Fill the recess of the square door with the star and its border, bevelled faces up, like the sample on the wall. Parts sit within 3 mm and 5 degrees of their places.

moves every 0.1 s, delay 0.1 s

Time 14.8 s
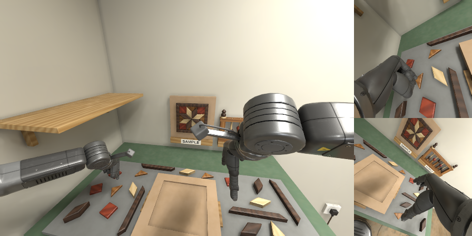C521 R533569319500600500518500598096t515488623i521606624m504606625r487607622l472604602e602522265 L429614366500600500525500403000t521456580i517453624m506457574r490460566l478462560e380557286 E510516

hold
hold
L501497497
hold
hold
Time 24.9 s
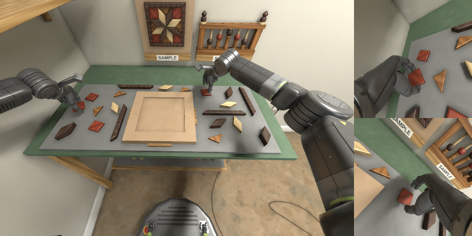C552 R540613391500600500491500600058t515510625i524583626m506583625r490540566l479539559e587564301 L386612357500600500549500413046t515484624i524423625m506423626r491460561l479460556e368548261 E501547

L572498507500513500500e516494530
L576498507500514500500e520495534
L576498507500514500500e522497534
L575500506500514500500e526498536
L576499507500514500500e530498537
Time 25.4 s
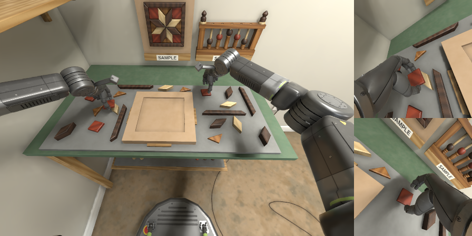C552 R540613391500600500491500600058t515510625i524583626m506583625r490540566l479539559e587564301 L421612360500600500527500404046t515484624i524423625m506423625r490459561l478460555e376546275 E501547

R501499499 L575498507500513500500e534498537
L574498507500513499500e538499536
L569500506500513499500e536501531
L558501505500511500500e534502526
L541501503501507500500e527502519
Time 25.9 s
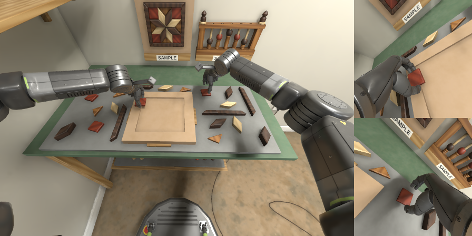C552 R540613391500600500491500600058t515510625i524583626m506583625r490540566l479539559e586564301 L457612364500600500504500400046t515484624i524423626m506423625r490459561l478460555e393545293 E501547

L526502502501505500500
L511501500
hold
hold
L499499499
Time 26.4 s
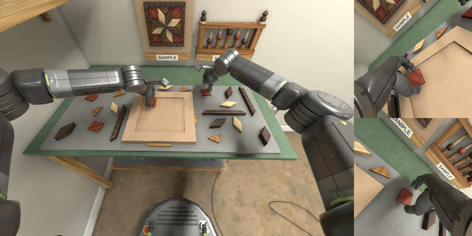C552 R540613391500600500491500600058t515510625i524583626m506583625r490540566l479539559e586564301 L467613365500600500498500400046t515484624i524423625m506423625r490459561l478460555e401545299 E501547

Lt501495500
hold
hold
L499499499
hold
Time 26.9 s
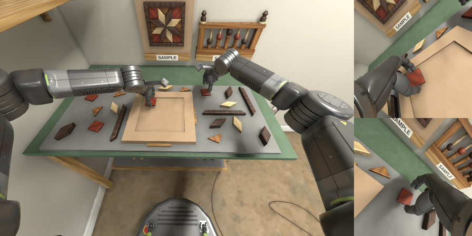C552 R540613391500600500491500600058t515510625i524583626m506583625r490540566l479539559e586564301 L467613365500600500498500400046t516485625i524423626m506423625r490459561l478460555e401546298 E501547

L499499499
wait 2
L500499499
R500502499 L500500499
R500507500 L500502499
R500513500 L500504500500499499500
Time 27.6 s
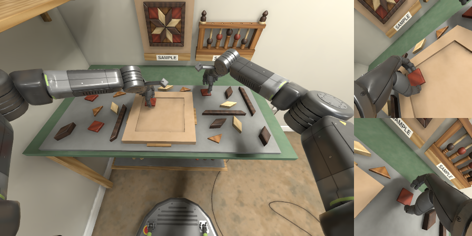C552 R540613391500600500491500600058t515510625i524583626m506583625r490540566l479539559e586564301 L467613365500600500498500400046t516485625i524423626m506423625r490459561l478460555e400546298 E501547

R500516500e497505500 L500506500
R500515499 L500505499
R500510499 L500503498
R500505499 L500501498
R500502499 L500500499
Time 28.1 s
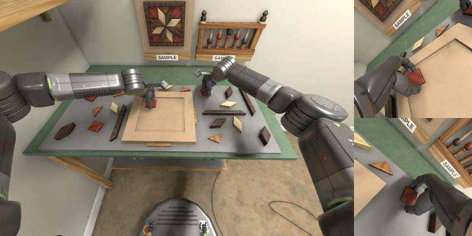C552 R540620391500600500491500600058t515510625i524583626m506583625r490540566l479539559e585567301 L467616365501600500499500400046t516485625i524423626m506423625r490459561l478460555e401547298 E501547

hold
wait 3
Rt500505500i500495500m500495500 Lt500498500i500501500m500501500
Lt500499500i500500501m500500501
R500499499500499500500m500495500 Lt500501500i500499500m500499500
Rt500504500i500495500m500495500 Lt500502500i500498500m500498500
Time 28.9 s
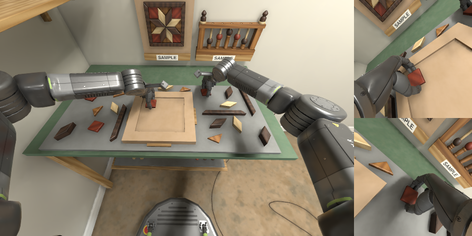C552 R539621392500600500491500600050t515514625i524580626m506579625r490540566l479539559e585567301 L467616365501600500499500400048t516485625i524423626m506423626r490459561l478460555e401548299 E501547

Rt500504500i500495500m500495500 L500496499t500502500i500497499m500498499
Rt500499500i500494500m500501500 L500492499t500503500i500497500m500497500
R501494498t500501500i500499500m500499500 L499488499i500496500m500496500r500500502l500500502
R500488498t500505499i500498499m500498499r500500498l500500499 L497487497500501500500r500501503
R500481499t500506499r500500497l500500498 L487488492500502500500r500500504
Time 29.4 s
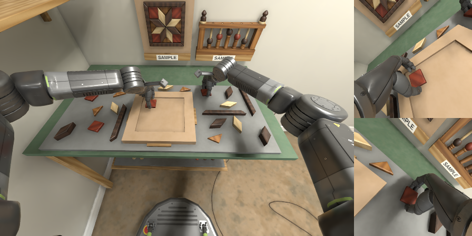C552 R540620391500600500490500600048t515514625i524576626m506577625r490540566l479539559e586567300 L466614365501600500499500400055t516489625i524418626m506418625r490460562l478460556e400547298 E501547

R499478499m500498500r500500497l500500497 L475492486500504500500r500500502l500500501
R495481496500501500500r500500497 L459496477500506500500r500500502l500500501e463496471
R487486491i499497500m500497500r500501498 L446498470500507500500t499500500e453497458
R476494483500502500500r500501498l500501499 L437498465500509500500e448499446
R465497477500503500500e493499503 L434500464500509500500l501501501e452503440
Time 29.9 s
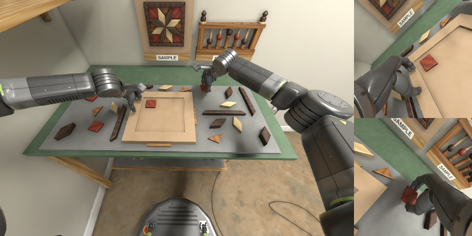C552 R536612389500600500491500600046t515515624i524576625m506576625r490540562l478540556e586564301 L448611355501600501490501400057t515489625i524417626m506417625r490460566l478460558e385544287 E501547

R455499471500504500500e488500505 L433499464500510501500
R450497468500504500500e482499506 L434499464499509501500
R449500465499504500500e478503507 L441501467499509500500l500501501
R449499467500504500500e475502507 L449502472500507500500
R454501470500503500500 L464503480500505500500
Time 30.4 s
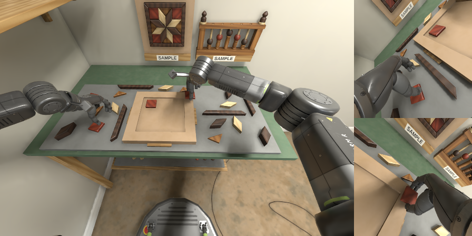C552 R513612375500600500498500600046t515515624i523576625m506576625r490541561l478540555e581564304 L416612338501600500474500403057t515489625i524417626m506417625r490460566l478461559e366547255 E501547

R461502474500503500500 L478502488499503501500
R473502481 L491501494499502501500
R483503487
R493501494
hold
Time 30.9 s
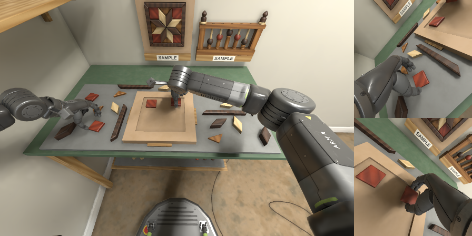C552 R498613365500600500502500600046t515515624i523576625m506576625r490541561l478540555e570566306 L408613334500600500470500405057t515489625i524417626m506417625r490460566l478461560e363549244 E501547

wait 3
R501498499
hold
R502498498
hold
R501498499500501500500
hold
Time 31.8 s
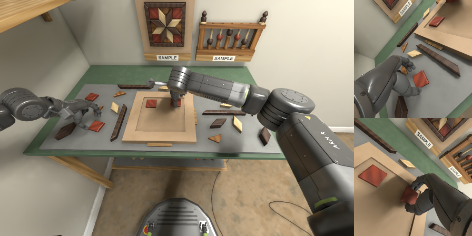C552 R497613364500600500501500600046t515515624i523576625m506576625r490541561l478540555e570566306 L408613334500600500470500404057t515489625i524417626m506417625r490460566l478461560e363549244 E501547

L501499499
R500501499502499497500 L502504499
R499503500503499495500 L502510499
R499505500503499496500 L501515499
R500505500 L500516499
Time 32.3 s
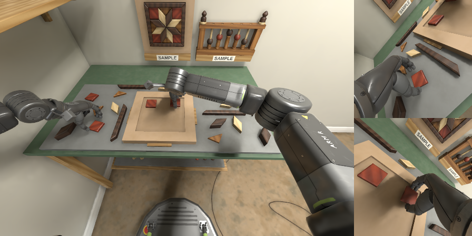C552 R497614365504600503501497600046t515515624i523576625m506576625r490541561l478540555e568566306 L408616334500600500470500405057t515489625i524417626m506417625r490460566l478461560e363550244 E501547

R501505499 L501513499
R501503499500500500500 L501508500
L501503500
R501499499 L501500499
hold
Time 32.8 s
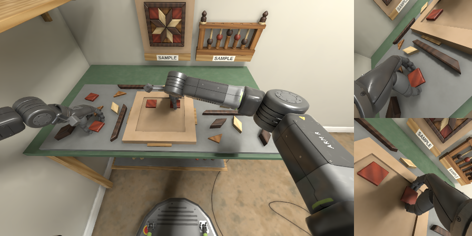C552 R497616365505600503501497600046t515515624i523576625m506576625r490541561l478540555e568567306 L408621334500600500470500405057t515489625i524417626m506417625r490460566l478461560e363550246 E501547

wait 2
Rt501502500i500499500m500499500 Lt500496500i500505500m500505500
Rt499500500i500499500m500499500
Rt500499500i500501500m500501500 Lt500496500i500505500m500505500
R501498499t500498500i500502500m500502500 Lt500496500i500505500m500505500
R501496499t500498500i500503500m500503500 Lt500496500i500506500m500505500
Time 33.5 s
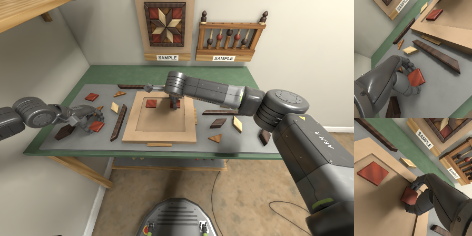C552 R497616365505600503501497600048t515513624i523577625m506577626r490541561l478540555e568567306 L408621334500600500470500405048t515486625i524422626m506422626r490460566l478461560e363550246 E501547

R501492499t500497500i500503500m500503500 L501498499t500499500i500501500m500501500
R502489498t500498500i500504500m500505500r500500502l500500502 L501493499t501495499i500501499m500501499r500499499l501499499
R504488496500499500500t500499500e504491501 L501488499r500500497l501499498
R510490488500498500500i500502500r500500502 L501481499t500494499i500503499m500503499l501500497
R519492479499496500500r500500502l500500501 L502479499r500500497l500500497
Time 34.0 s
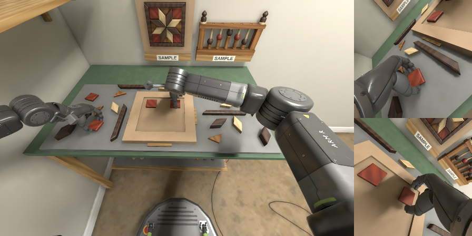C552 R498612364505600503500497600056t515511624i524582625m506583626r490541563l478540557e569565306 L408618334500600500470500404046t515485624i524423625m506423625r490460564l479460558e363550245 E501547

R531496467499494501500r500500502l500500501 L509482499
R542498457499492502500r500500502 L518487500500498500500
R548499449498491502500e563500474 L534493500500496500500i499503500r500499499
R551499446498490502500r500499501l501499502e564497467 L548497500500493500500
R551500445498489501500t500501500e563496459 L561499501500492501500e514492545
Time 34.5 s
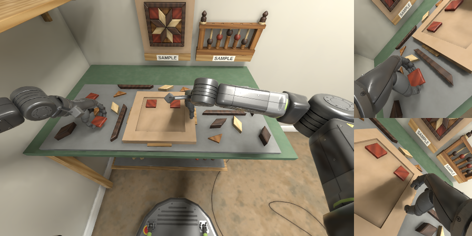C552 R516610345503600503488498599057t515510624i524582625m506583626r490541565l478540558e592565299 L417612334500600500474500403046t515485624i524424625m506424625r490459561l479460556e363549248 E501547

R551500445498489501500l501499501e561496451 L569499501500490500500e522490557
R547501449498490502500e554495448 L574498501500490500500e532492564
R540503455498492502500e545494450 L573500500500490500500e539496566
R528503468498494501500 L566500501500491500500e543499560
R517502481 L556502501500492499500e543500550
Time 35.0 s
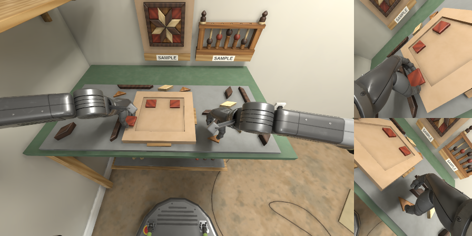C552 R537611320500600501472499596056t515511624i524582625m506583626r490540566l479539560e619562275 L451612335499600500490500401046t515485624i523424625m506424625r490459561l479460556e375546276 E501547

R507501491499498500500 L539502501500494499500
L524503500500496500500
L511501500
L503500499
R500499499
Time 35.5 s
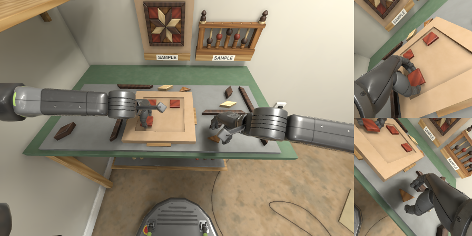C552 R541612317500600500470500595056t515511624i524582625m506583626r490540566l479539560e624561268 L466613335500600500498500400046t515485624i523424625m506424625r490459561l479460556e390546292 E501547

R500499499
hold
L500499499
hold
R499499499 L499499499
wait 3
R499505499t500505500i500495500m500495500 L500501500
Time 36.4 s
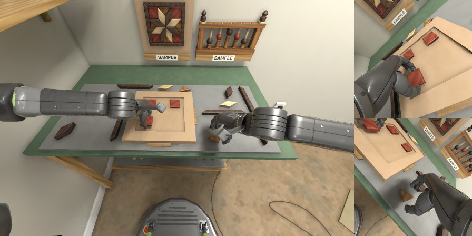C552 R541612317500600500470500595056t515511624i524582625m506583626r490540566l479539560e624561269 L466613335500600500498500400046t515485624i523424625m506424625r490459561l479460556e390546292 E501547

R499512499 L499504500
R499517499t500505500i500495500m500495500 L499506500
R500517500t500502500i500499500m500498500 L500506499
R500514499t500504500i500498500m500497499r500501498l500500498 L500504499
R500508499t500499500i500499500m500499500r500501500l500499500 L500502499
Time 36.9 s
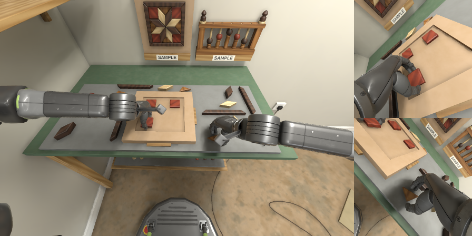C552 R540619317500600500469500595045t515517624i524577625m506577626r490540566l479539559e624564269 L466616335500600499498499400046t515485624i523424625m506424625r490459561l479460556e390547292 E501547

R500504499t500503500i500497500m500497500r500500499l500500499
Rt500501500i500499500m500499500r500500501l500500501 L500500499
Rt500501500
Ri500501500m500501500
hold
Rt500505500i500495500m500495500 Lt500497500i500501500m500501500
Rm500495500 Lt500499500i500500501m500501500
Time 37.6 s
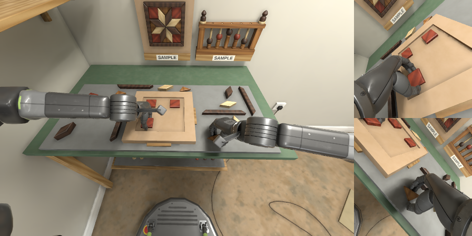C552 R540621317500600500470500595041t515519624i524575625m506575625r490540566l479539560e623565268 L466616335500600500498500400046t515485624i523424625m506424625r490459561l479460556e390548292 E501547

Rt500505500i500495500m500495500 Lt500501500i500499500m500499500
Rt500504500i500494500m500495500 Lt500502500i500498500m500498500
Rt500499500i500494500m500495500 L500497499t500502500i500497500m500497500
Rt500501500i500499500m500499500 L500494499t500503500i500497500m500497500
R500497499t500506499i500499499m500499499r500500499l500500499 L499490500i500496500m500496500r500500502l500500502
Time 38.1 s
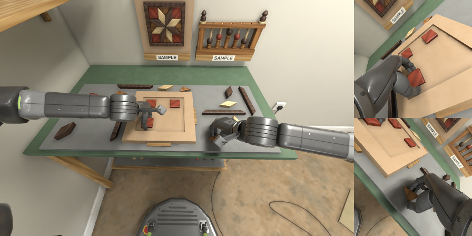C552 R540620317499600500470500595032t515521625i524568626m506568626r490540566l479539560e623565268 L466616335500600500498500400051t515487624i524421626m507421625r490459561l479460556e391548292 E501547

R500491498r500500497l500500498 L498487500t500501500
R500483499t500507498i500497499m500498499l501500497 L492487503r500500502l500501502
R499477500t501506499r500500497 L482490509500502500500r500500502l500500502e488492488
R496478502m500497499l500501498 L468494517500503500500r500500502e479494480
R490483507500501500500r499501498 L453497525500505500500l501500501e473497472
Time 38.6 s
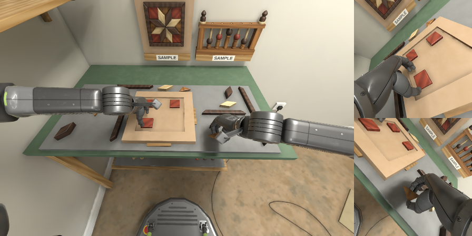C552 R540614317499600500470500595031t515523624i524569625m507570625r491540562l479539556e624563269 L461611338500600499496499400056t515489624i524418626m507418625r490459564l478461559e388546290 E501547

R479490516500503500500 L442500530500506500500r500501501l501500501e471501468
R467494528500505499500 L437498534501507500500e475500469
R455499537500507499500 L435500536501507500500e482502476
R447499545501509500500 L435499536501507500500e487501481
R443500548501510500500 L435500535500507500500
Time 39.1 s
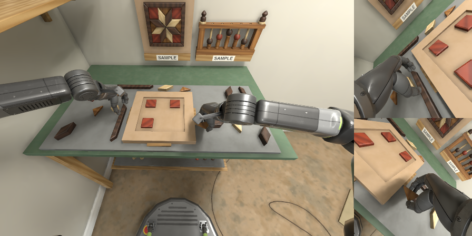C552 R526611330500600499477501597031t515523624i524569625m507569625r490541561l478540555e612564284 L432611355500600500485500401056t515489624i524418626m507418625r490460566l479461560e376545276 E501547

R442498549501509500500e432501542 L436497535501507500500
R441499548500509500500e430500535 L436498535501507500500
R441499550501510501500e427498528 L435498535501507500500
R446500547501509501500 L440498533501507500500
R452501542501508500500 L446501529501506501500
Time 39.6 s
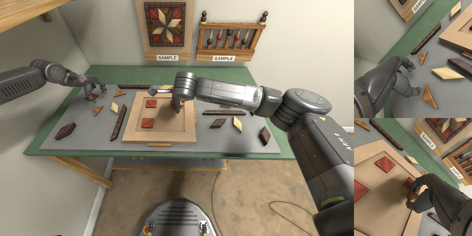C552 R496611355500600499494501600031t515523624i524569625m507569625r490541561l478540555e578565304 L400611373501600499474500404056t515489624i524418626m507418625r490460566l479461560e375547274 E501547

R462501532501506500500 L459502523501505501500
R475501522502505501500 L472502515
R488501512 L485501507500502501500
hold
hold
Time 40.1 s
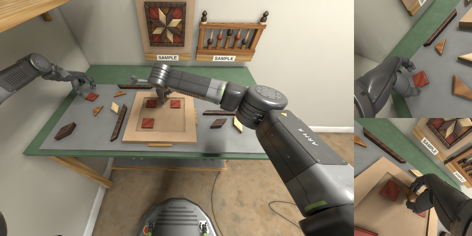C552 R482612367500600500502500600031t515523624i524569625m507569625r490541561l478540555e555564307 L384613382501600499467500405056t515489624i524418626m507418625r490460566l479461560e383553283 E501547

hold
hold
hold
R501499500
hold
R501499499 L502497499
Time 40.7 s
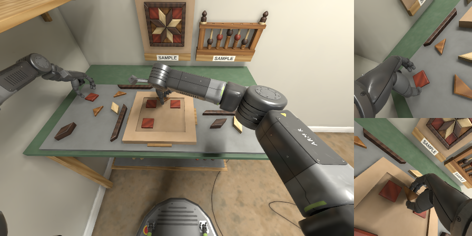C552 R482612367499600500502500600031t515523624i524569625m507569625r490541561l478540555e554565307 L384613382500600500467500405056t515489624i524418626m507418625r490460566l479461560e383554284 E501547

hold
hold
hold
R502503499 L502504499
R502507498 L502510498
R502508497 L501515498
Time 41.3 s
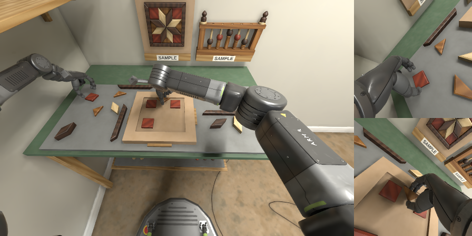C552 R482613367499600500502500600031t515523624i524569625m507569625r490541561l478540555e554565307 L384614382500600500467500405056t515489624i524418626m507418625r490460566l479461560e383554284 E501547

R501506496500500499500 L501516499
R501504497 L501513499
R501502498 L501508498
R501500499 L501503499
hold
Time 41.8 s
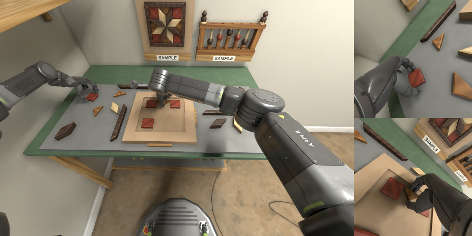C552 R482616366500600500502500600031t515523624i524569625m507569625r490541561l478540555e554567307 L384621382500600500467500405056t515489624i524418626m507418625r490460566l479461560e384557284 E501547

hold
L501498498
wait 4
R502498499
hold
hold
R501499499
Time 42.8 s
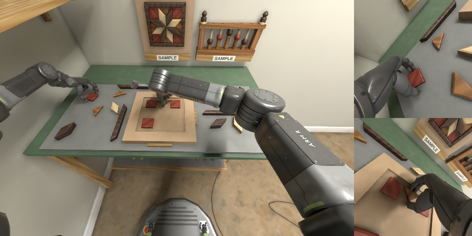C552 R482616366500600500502500600031t515523624i524569625m507569625r490541561l478540555e554567307 L384621382500600500467500405056t515489624i524418626m507418625r490460566l479461560e384558284 E501547

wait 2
Rt501503500i499498500m500499500 Lt500495500i500505500m500505500
Rt501500500i500499500m500499500
Rt500499500i500501500m500501500 Lt500495500i500505500m500505500
R501498499t500498500i500502500m500502500 Lt500496500i500506500m500505500
R501496499t500498500i500503500m500503500 Lt500501500m500501500
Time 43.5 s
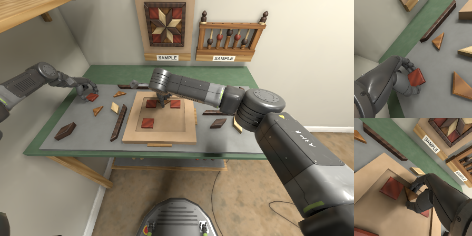C552 R482616366500600500502500600034t516521625i524570626m507570625r490541561l478540555e554567307 L384621382500600500467500405047t515485624i524423626m507423625r490460566l479461560e384558284 E501547

R501492499t500497500i500503500m500503500 L501497499t501496499i500501499m500501499l500500499
R502489499i500503500m500503500r500500502l500500502 L501492499r500499498l500500498
R503487501l500499502e501491502 L501486499t501493500i500501500m500502500r500500497l500500497
R509489508500498501500t499499500r500500502l501499503 L501479499t500495500i500503500m500503500r500500497e499489499
R516492516500495501500i500501500r500500502l500500502 L503476498r500500497l500499498
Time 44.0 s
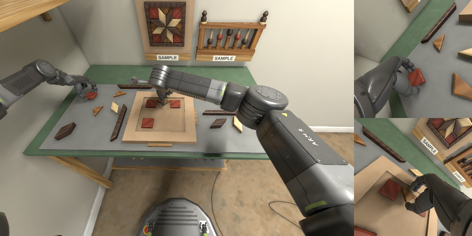C552 R483612367500600500502500600041t516519625i524574626m507574625r490541563l478539557e555565307 L384618382500600500467500405046t515484624i524423626m507423625r490460563l479461557e384556284 E501547

R526496527500492500500r500500502l500500502 L509479495
R533498535500489500500 L518486492500499500500
R539499542500487500500r500499501 L532492486500497500500
R541499544500486500500r500499501l501500500 L547496480500496500500
R538500540500488500500 L560498474500496500500e490484487
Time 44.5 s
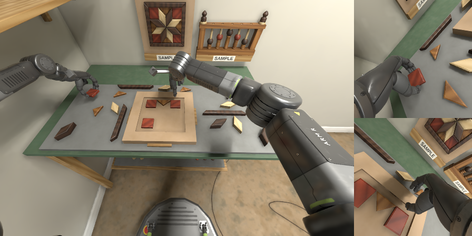C552 R497611384500600499484501599042t515518625i524575626m507575625r490540565l478539560e562563307 L393611378500600500470500405046t515485624i524423625m507423625r490460561l478460556e380551280 E501547

R532501534501490501500 L567498471500495500500
R522502525501492501500 L571498469500495499500
R514502515501495500500 L573499469500494499500
R506501506 L571499470499494499500
L571499470499494500500e515495519
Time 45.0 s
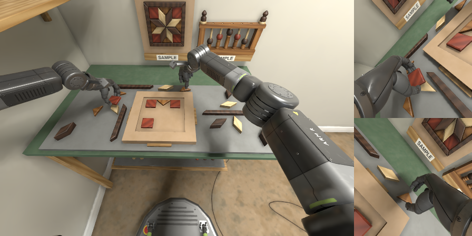C552 R509612397500600500471500596042t515518625i524575626m507575625r490540566l479539559e559563307 L426611364500600501478500402046t515485624i524423625m507423625r490460561l478460556e377544276 E501547

R501499499 L572499469500494500500e520495524
L572499470500494500500e525495528
L572499470500494499500e533498533
L571498471499495499500e539498535
L571499470499495500500e548499537
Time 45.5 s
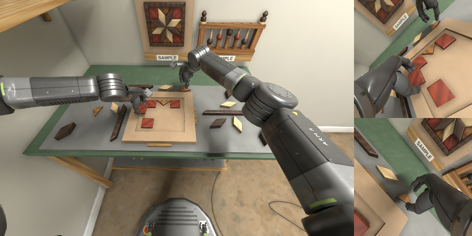C552 R509612398500600500471500596042t515518625i524575626m507575625r490540566l479539559e559563307 L461611349500600501488501401046t515485624i524423625m507423625r490460561l478460556e387542288 E501547

L568499471500494500500e553499535
L564501472500495500500e555502531
L555504476500496500500e552505525
L538505483500497500500
L524505489
